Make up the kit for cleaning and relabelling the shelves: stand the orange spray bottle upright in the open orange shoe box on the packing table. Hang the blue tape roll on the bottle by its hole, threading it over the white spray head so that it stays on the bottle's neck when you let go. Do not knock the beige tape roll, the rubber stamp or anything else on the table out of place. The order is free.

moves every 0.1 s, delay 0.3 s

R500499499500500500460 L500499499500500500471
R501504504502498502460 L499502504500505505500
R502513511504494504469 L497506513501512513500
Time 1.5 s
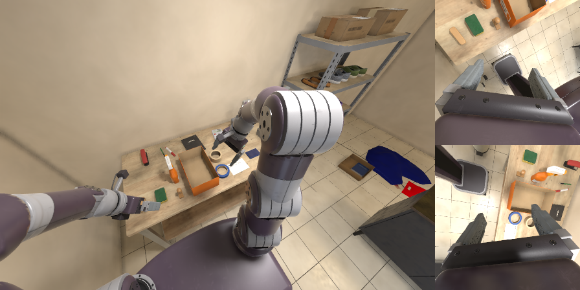C547 R506624347465593496429476566094e527533292 L432641304523592531596484478094e437535246

R504523519507490507500 L496509522501519520500
R505530526510487510500 L495510529500524523500
R506534530513486511500 L496511532499526523500
R507535530515486510500 L497511532500526522500
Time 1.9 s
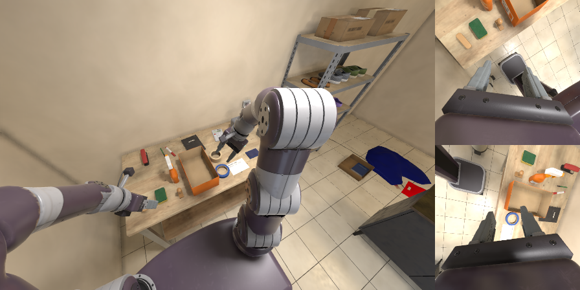C547 R506627351461592498426470561048e528534296 L431643308515594530594495467065e437535249

R507535529516486509500 L498510531500527520500
R507534528517487507500 L498509530500527517500
R507535528518488506500 L497510529500527515500
R506535528519488505500 L497510529500527514500
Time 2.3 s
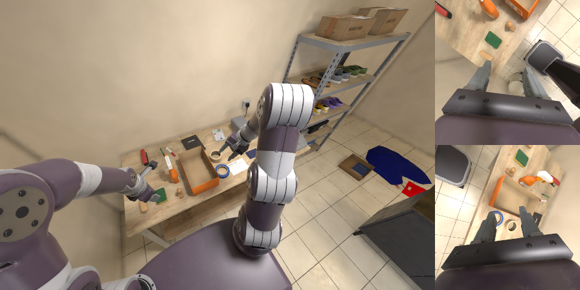C547 R509642362447585504422449537048e532540312 L429648320494596528572523435065e438537260

R506535529519488503500 L497510530501528513500
R507535530520489501500 L498510531502528512500
R508535530521490499500 L498510531502528511500
R508535528521490498500 L498509530502528510500
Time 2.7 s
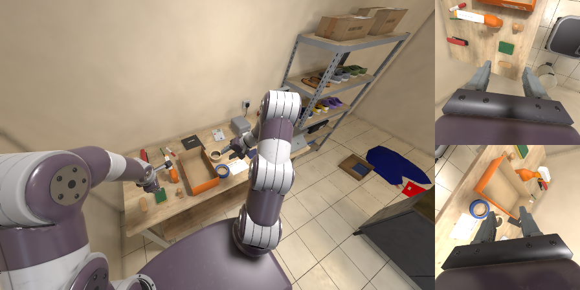C547 R511655373439578513423438512048e538552329 L429652332486594531541534415065e439543272

R507536527521490496500 L497509530503528511500
R506538525521491494500 L497509530503527512500
R506540522521491492500 L497510530503526513500
R506541520520491491500 L498511530503526515500
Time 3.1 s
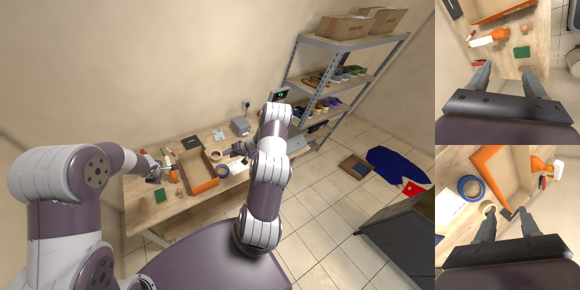C547 R515672388436572525424440477048e543568340 L429657347485591540493539408065e439549281

R506542518519491489500 L498513529502526517500
R505543515519492488500 L497514527501525519500
R505544512519492487500 L496517526500524521500
R504544510518492487500e497540509 L496518524499523522500
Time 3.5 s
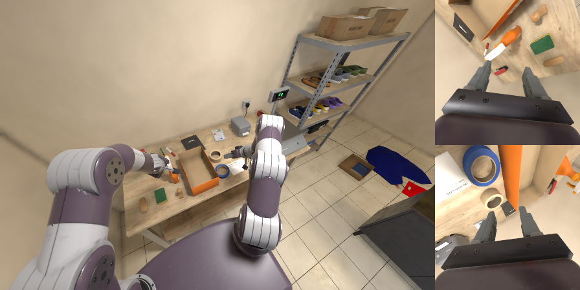C547 R518689397439570536423458452048e545584347 L429662360484586549451536421065e439558287

R503539508515492487500e496537507 L496519521498521522500e506525520
R502533506512494489500e496520503 L497518518497518521500e506524519
R501520503509497492500e497514505 L498512512498513515500e505518512
L498505504
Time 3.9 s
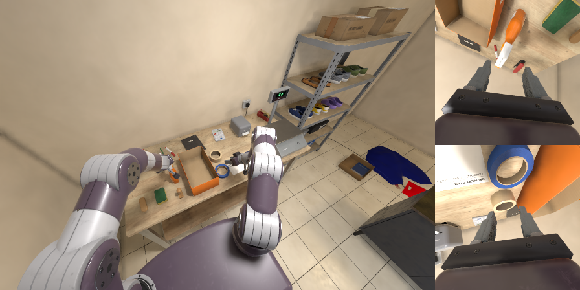C547 R520707403446570547425486435048e545601351 L428669371477581554420516443065e441569293

R500499499
R500498498500500500500
hold
hold
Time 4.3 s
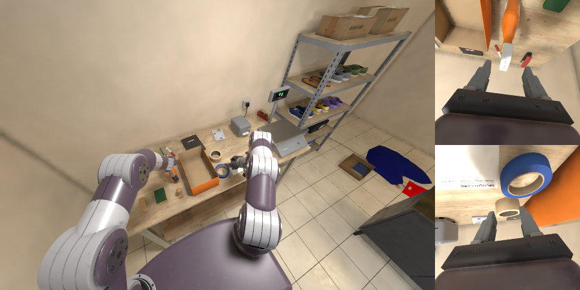C548 R520715404451570552428500431048e544609353 L428674375472578556411500455065e442576297

hold
R499499499
hold
R498497498 L499498496
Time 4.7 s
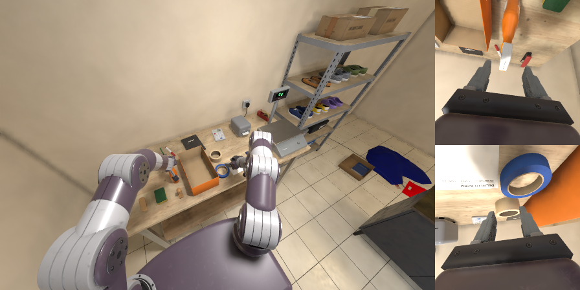C548 R520715405451570551428500431048e544609353 L427674376472578556411500455065e442576298

hold
R499498498
hold
hold
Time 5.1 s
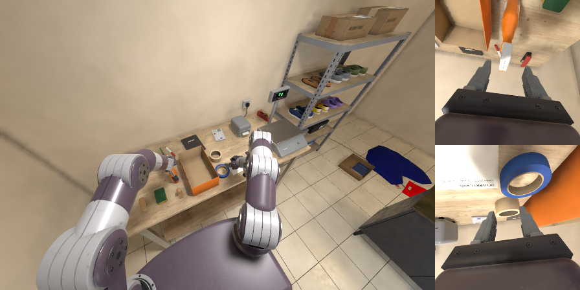C548 R520714405451570552428500431048e544609353 L427673375472577557411500455065e442576298

R496506501 L499509502
R492514504 L498520506
R490523506 L495531512500501500500
R490527507501500500500 L493536518
R492528505 L491534519
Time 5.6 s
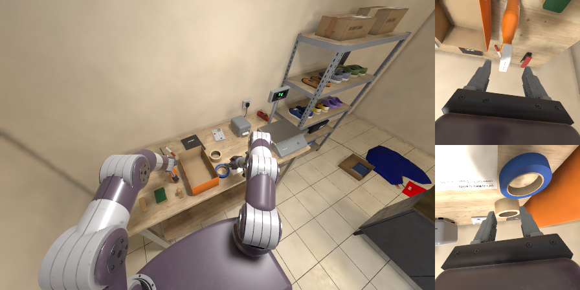C547 R519716405450570551428500431048e543609354 L427676376472578556411500455065e442577299

R495525502 L490528517501500500489
R498519500 L492520513
R499513499 L494514509
R500506499 L496506504
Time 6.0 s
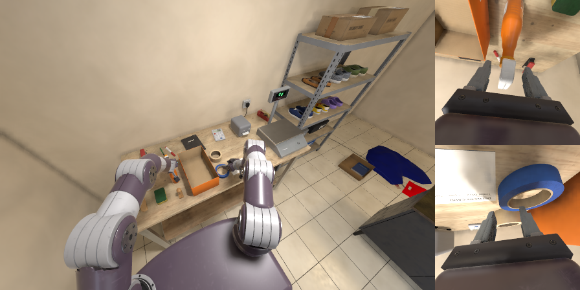C548 R515728408450570551428500430048e540621353 L425690384472578556410500456065e441591305

L498502500
hold
hold
hold
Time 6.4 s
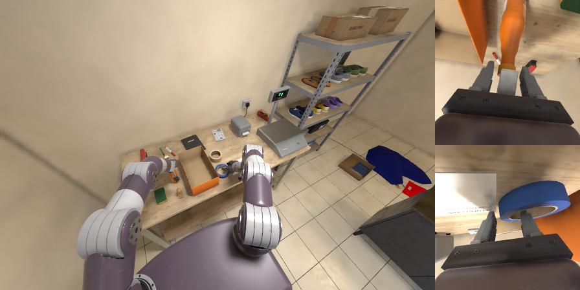C548 R515733408450570552428500431048e539629352 L423696388472578557410500456054e439599308

hold
R499499499500500500460 L500499498500500500460
R499498499500500500460 L500499498500500500460
R499498498500500500460 L499499498500500500460
R500499498500500500478 L499499498500500500490
L499499498500500500490
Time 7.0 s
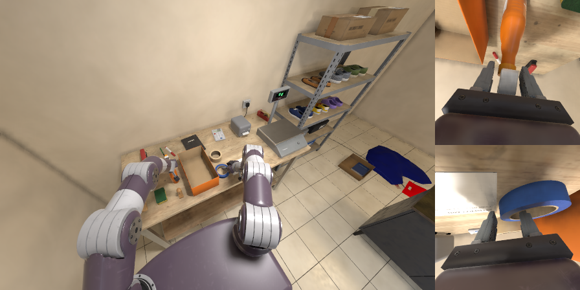C548 R515733409450570552428500431031e539629353 L423696388472577557410500456036e439599308

L499499498501500500490
R500492499 L500493498501502500500
R501480500 L500483499500504500500
R502464501 L500468500501510500500
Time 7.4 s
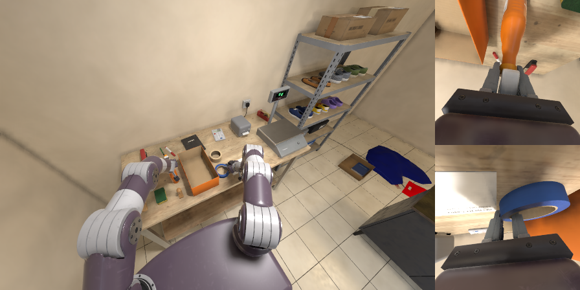C548 R515733409450570551428500431021e539629353 L423696388472577557410500456032e439599308

R504451501499500500500 L501457499502518500500
R505454499496502502500 L502451497502524501500
R504471498490506505500 L501448496502525501500
R503486497486509508500 L503449498502524501500
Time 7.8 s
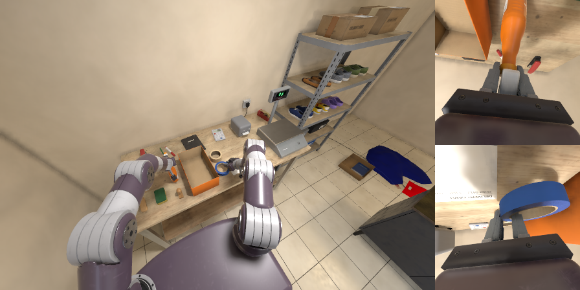C548 R516723408451570552428500431021e540621352 L423688387479577560406501466032e438594305

R504491497484511509500 L509451500502523500500e491474486
R504492497484511508500 L520461499501523500500e497482488
R503492495484511508500 L533472497501523500500
R503490494485511507500 L543485495501525501500
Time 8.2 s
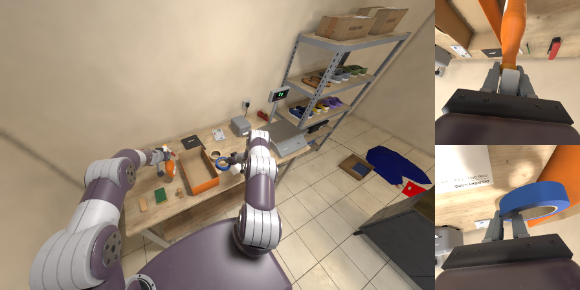C547 R518712409450573546422484440021e542608354 L425668387500577564400500500032e432580298

R503490494485511507500 L548493494501528500500
R502490494485512507500 L548498493500532500500
R501490494485512508500 L548500494500537500500
R501489494486512508500 L548500493501541500500
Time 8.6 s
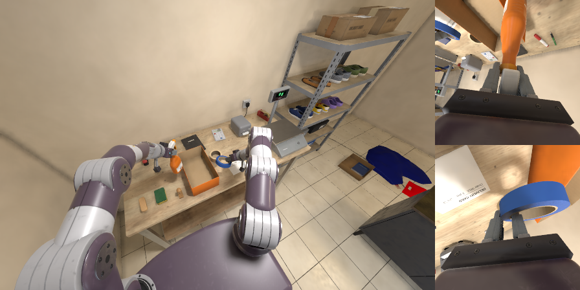C548 R520709407448577537417463459021e543604354 L439660385522577560406500534032e433575294

R501490492486511507500 L548500492501544500500
R500489492486512507500 L543500491501542500500
R499488491486512507500 L535500492502536499500
R499490492489509506500 L523498494502525499500
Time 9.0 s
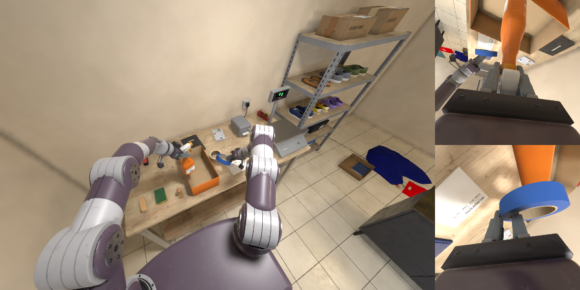C548 R521706405445578529416448483021e544601354 L459661382549578539437501578032e435580298

L510497496
R500497497499501501500
L500497498501500499500
R499498498
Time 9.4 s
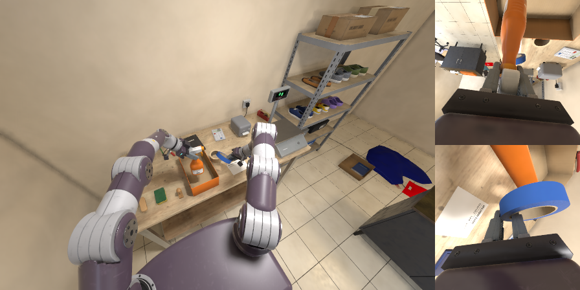C548 R520702402442578524420440505021e545598353 L472662379561578514478501597032e437590306

hold
R499496497497503502500 L499503498
R498492493492508504500 L499515498
R496489488488511506500 L499529497
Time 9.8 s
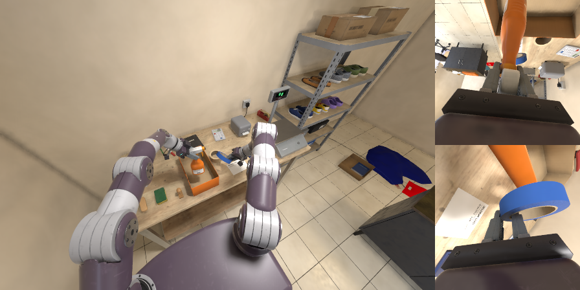C548 R520702402442578524420440505021e545598353 L472662380562577514478500598032e438591307

R493488486486511506500 L499540497
R492489485486511506500e499497501 L499544497e500540506
R490490485486512506500e498492499 L499542498e500540505
R489492482486512506500 L499536497
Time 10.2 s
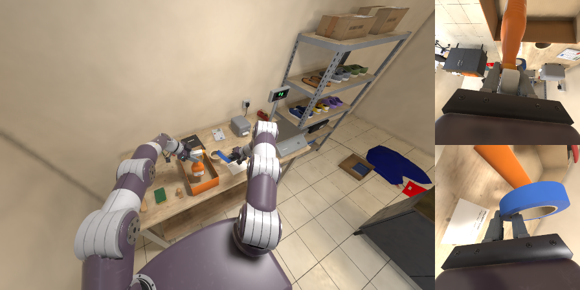C548 R519699399440577521426437522021e545596353 L472671380562577514478500598032e438595308

R489492482486512505500 L499528497
R488494481486511505500 L499521497
R487495481485511504500 L499514497500500500500
R489496485488508503500 L499508497
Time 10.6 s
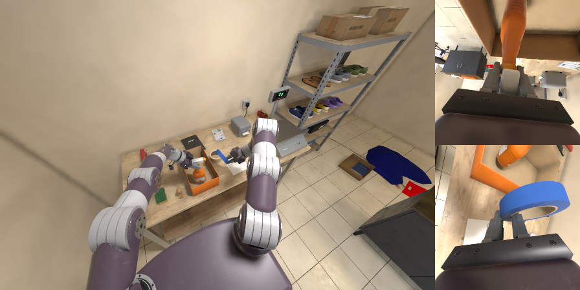C548 R515696393437576516437438547021e544592352 L472689379562577514478500598032e438610310

R494497492494504502500 L499502498
hold
hold
hold
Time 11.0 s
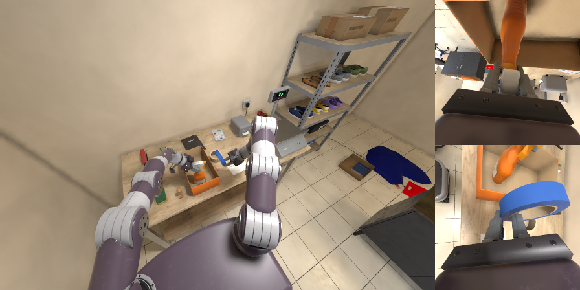C548 R511695388435575511448446566021e542589352 L472695380562577514478500598032e438617311

hold
L499499498500500500523
hold
hold
hold
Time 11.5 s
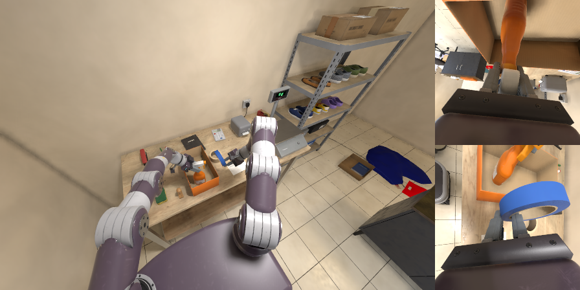C548 R511695388435575511449446567021e542589352 L472695380562577514478500598032e438617311

R499498497500501500500 L499498497500500500539
R495497491495505501500 L492489496
R490496485489509502500 L482478494
R487496482485511502500 L470468491
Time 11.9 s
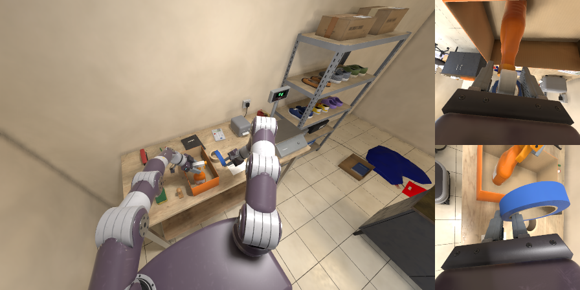C548 R511695388435575511449446566021e542589352 L472695380562578514478500598055e438617311

R486495483484511502500 L460463488
R486495483484511502500 L451468485
R486495484484511501500 L448477485
R486494484485511501500 L455486486
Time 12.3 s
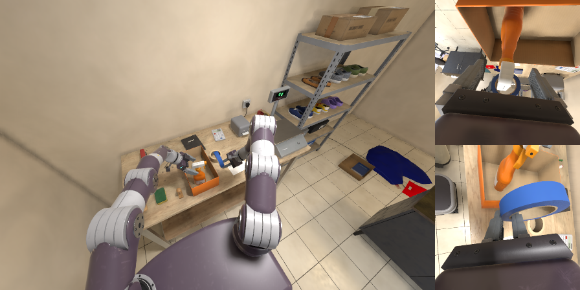C548 R507694383434575508458455578021e540587351 L465687378562578514478500598094e434609310

R487494486486511500500 L465490490
R493496490491507500500 L481495493
L493498496
hold
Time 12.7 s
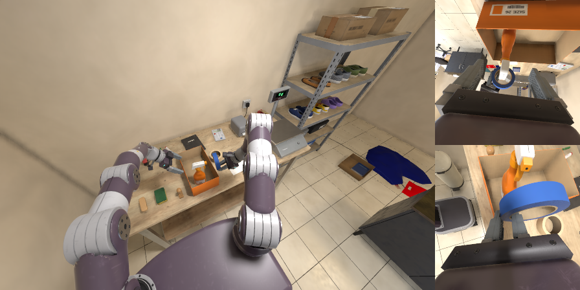C548 R502692377434575501473474593021e537585351 L446677374562578514478500598094e423600306

hold
hold
hold
R487500494499499502500 L500499498501500499500
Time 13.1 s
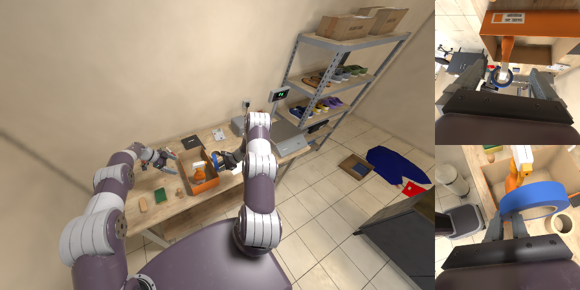C548 R500692375434575499478482596021e536584351 L441676373561578514478500598094e421599306

R476502490499499504500 L500499498
R474501490 L499499498500500500500
R478499492
R482498494500500501500
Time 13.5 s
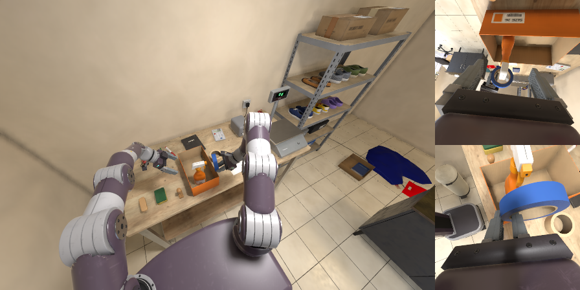C548 R498692375433574498478482596021e534584351 L441676373562577514478500598094e420599306

R484499494
R484499494
R484499495
R484499495
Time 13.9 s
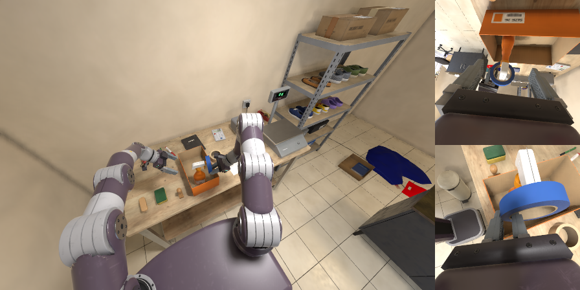C548 R489693372431572498478483596021e529585352 L441676373562577514478500598094e421599306

R485499495
R488499496501500499500
R490499496501500497500
R493498496502500494500
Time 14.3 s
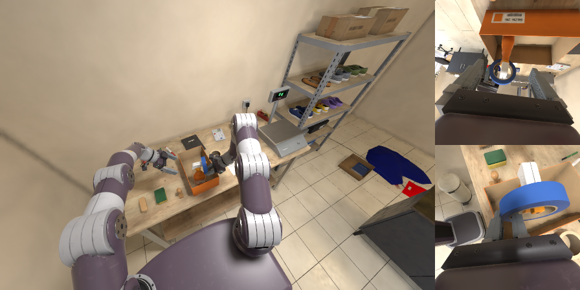C548 R483693371431572497478483596021e523585352 L441676373562577514478500598094e421599306

R495497497503500491500
R496496497503500489500
R496496498503500489500
R496497498502499489500
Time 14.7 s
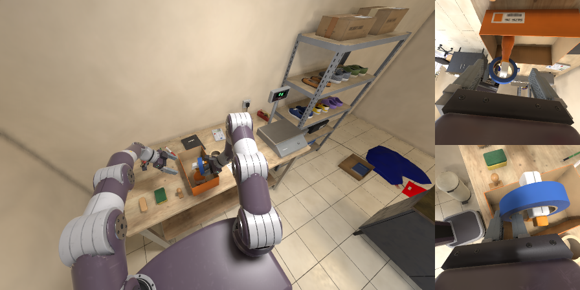C548 R478693369434575499478482596021e518583350 L441676373562577514478500598094e421599305

R497497499503499489500
hold
R500498499501500498500
hold
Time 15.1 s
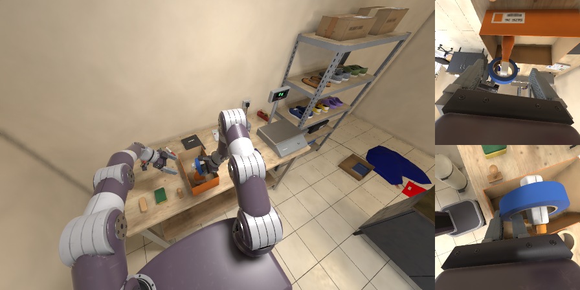C548 R477692369448585501475483595021e512577347 L441676373562577514478500598094e421599306

R500498499501500500500
hold
hold
R501498500500500500500
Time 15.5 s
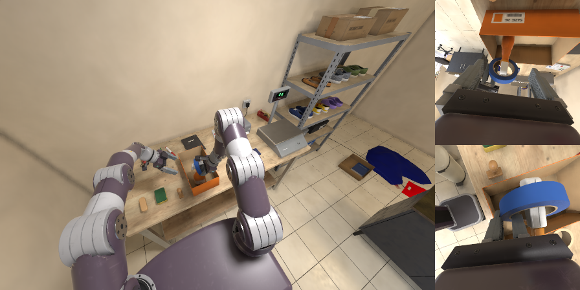C548 R476692369453588502474484595021e509576345 L441676373562577514478500598094e421599306

R502499501499500501514
R502499501499500501510
R502499500
R503495499
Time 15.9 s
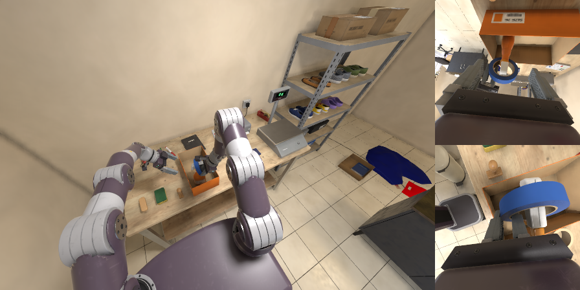C548 R476692369453588502473484595021e509576345 L441676373562577514478500598094e421599306

R504490499
R507484499
R511479498
R514473499
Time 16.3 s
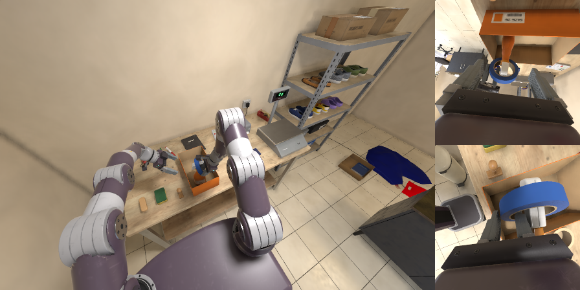C548 R477691370452588501473485595031e510576346 L441676373562577514478500598094e421599306

R517468499
R520462499
R522459499
R519463498
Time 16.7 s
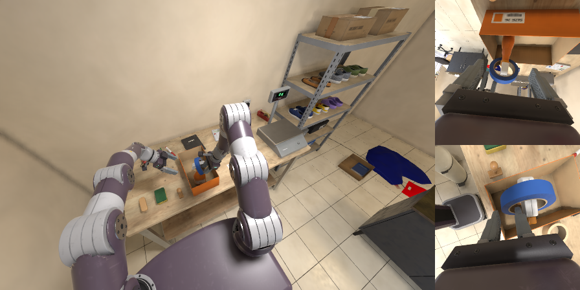C548 R481683370452588501474484595031e514569343 L441676373562577514478500598094e421599306

R515471498499500500529
R509483498
hold
hold
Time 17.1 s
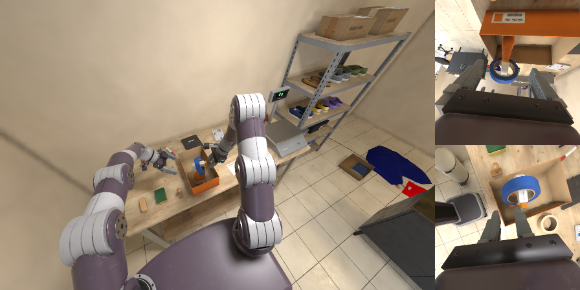C548 R490668370452588501474484595031e521557335 L441676373562577514478500598094e421599306

hold
hold
hold
hold
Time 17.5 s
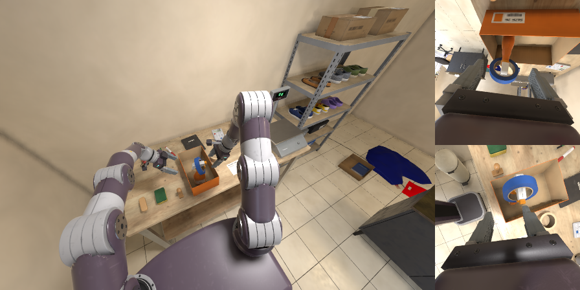C548 R492664370452588501474485595060e523554332 L441676373562577514478500598094e421600306

hold
hold
hold
hold
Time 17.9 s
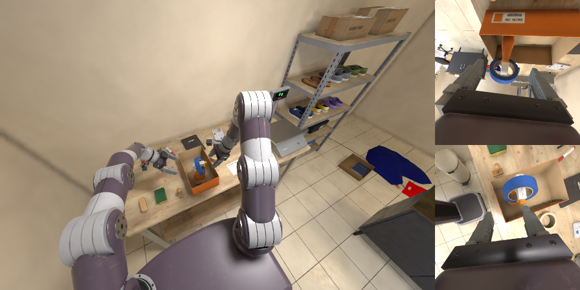C547 R492664369452588501474485595060e523554332 L441676373562577514478500598094e421599306

hold
hold
hold
hold
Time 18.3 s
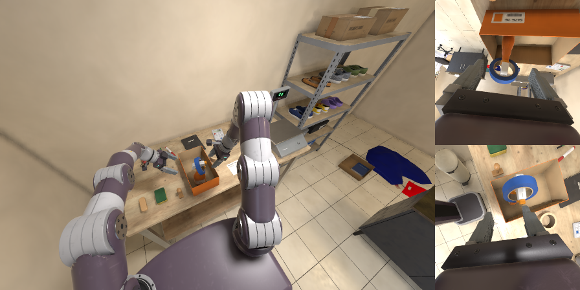C548 R492664369452588500474485595060e523554332 L441676373562577514478500598094e421599306

hold
hold
hold
hold
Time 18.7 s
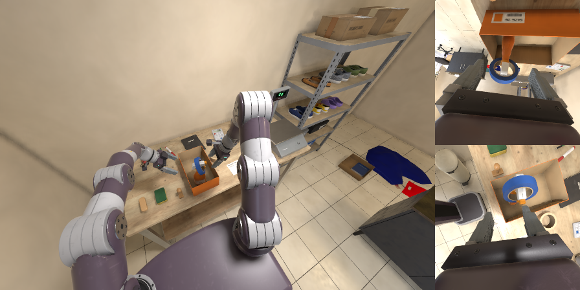C548 R492664369452588500474485595060e523554332 L441676373562577514478500598094e421599306

done
